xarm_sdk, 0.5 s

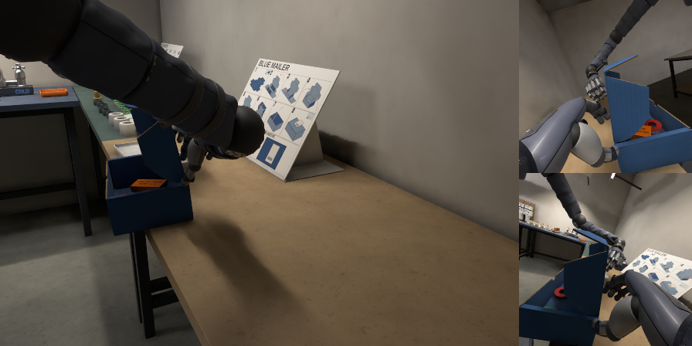R 473 -132 914, -28 48 -83, 21 87 44, 50, tips 15 15 124, 21 79 125, 4 80 125, -13 79 122, -27 81 110. L 484 79 915, -33 -45 -83, -11 89 -44, 49, tips 15 -15 125, 24 -79 126, 7 -79 125, -10 -40 66, -21 -39 60. Base. Camera 343 -860 1170, 33 88 -34, 94 -35 1
right.set_servo_cartesian([473.2, -132.2, 913.9, 152.2, -20.2, 176.7])
right.set_gripper_position(439)
right.move_thumb(15.2, 14.8, 124.2)
right.move_index(20.9, 79.3, 125.5)
right.move_middle(4.1, 79.5, 125.4)
right.move_ring(-12.7, 79.3, 121.7)
right.move_little(-27.4, 81.4, 109.5)
left.set_servo_cartesian([483.7, 79.3, 914.6, -152.1, -20.1, 176.9])
left.set_gripper_position(433)
left.move_thumb(15.2, -15.2, 124.7)
left.move_index(23.7, -79.2, 125.5)
left.move_middle(6.5, -78.9, 125.3)
left.move_ring(-9.6, -40.5, 66.3)
left.move_little(-21.3, -39.1, 59.8)
base.move(0.0, 0.0, 0.0)

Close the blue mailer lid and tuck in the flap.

right.set_servo_cartesian([492.0, -142.4, 911.0, 150.6, -22.4, 174.4])
right.set_gripper_position(454)
right.move_thumb(15.5, 13.8, 124.0)
right.move_index(20.9, 80.1, 125.5)
right.move_middle(4.2, 80.3, 125.3)
right.move_ring(-12.6, 80.0, 121.7)
right.move_little(-27.4, 81.9, 109.5)
left.set_servo_cartesian([502.8, 88.2, 912.3, -150.5, -22.7, 179.5])
left.set_gripper_position(447)
left.move_thumb(15.4, -14.2, 124.6)
left.move_index(23.7, -80.0, 125.5)
left.move_middle(6.5, -79.4, 125.2)
left.move_ring(-10.1, -40.5, 66.1)
left.move_little(-21.0, -39.4, 60.1)
